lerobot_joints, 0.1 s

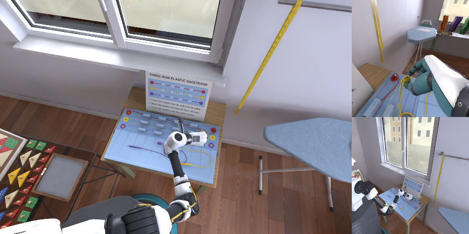R joints 2 29 91 -33 -89 127, 390 -569 117, 39 -46 -80, -46 -85 26, 4, tips 16 33 124, 18 59 125, 6 45 63, -10 43 56, -22 42 51. Torso joints 359. Base. Camera 13 -294 1118, 46 -13 -88, -29 -96 -1
{"j1.pos": 1.6, "j2.pos": 28.9, "j3.pos": 90.6, "j4.pos": -32.7, "j5.pos": -88.7, "j6.pos": 127.0, "grip.pos": 4, "thumb_x.pos": 16.3, "thumb_y.pos": 32.8, "thumb_z.pos": 124.1, "index_x.pos": 17.9, "index_y.pos": 58.9, "index_z.pos": 125.5, "middle_x.pos": 6.4, "middle_y.pos": 44.8, "middle_z.pos": 62.7, "ring_x.pos": -9.9, "ring_y.pos": 43.1, "ring_z.pos": 55.8, "little_x.pos": -21.7, "little_y.pos": 41.5, "little_z.pos": 51.0, "t1.pos": 359.2, "forward.pos": 0.0, "left.pos": 0.0, "turn_left.pos": 0.0}

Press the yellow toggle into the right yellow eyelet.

{"j1.pos": -1.4, "j2.pos": 33.5, "j3.pos": 84.6, "j4.pos": -26.3, "j5.pos": -78.5, "j6.pos": 139.1, "grip.pos": 0, "thumb_x.pos": 21.0, "thumb_y.pos": 60.3, "thumb_z.pos": 112.5, "index_x.pos": 20.9, "index_y.pos": 32.4, "index_z.pos": 111.8, "middle_x.pos": 6.3, "middle_y.pos": 44.6, "middle_z.pos": 63.0, "ring_x.pos": -10.3, "ring_y.pos": 42.6, "ring_z.pos": 55.7, "little_x.pos": -21.2, "little_y.pos": 41.3, "little_z.pos": 51.2, "t1.pos": 359.2, "forward.pos": 0.0, "left.pos": 0.0, "turn_left.pos": 0.0}
